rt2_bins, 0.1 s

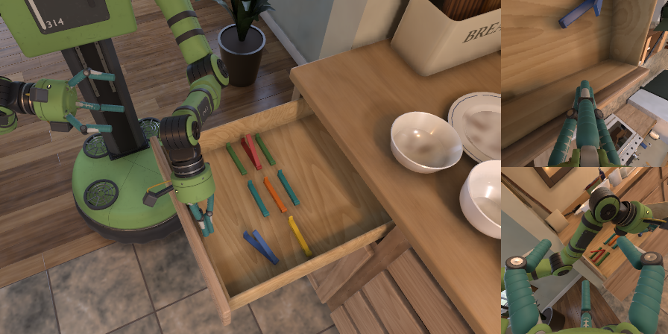R 394 22 262, 43 90 -7, 90 -44 -6, 102. L 648 104 86, 57 -3 -82, 77 37 52, 2. Camera 956 23 843, -46 27 -85, 43 90 5

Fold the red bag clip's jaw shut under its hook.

0 128 128 128 128 128 128 0 128 123 128 128 128 128 255
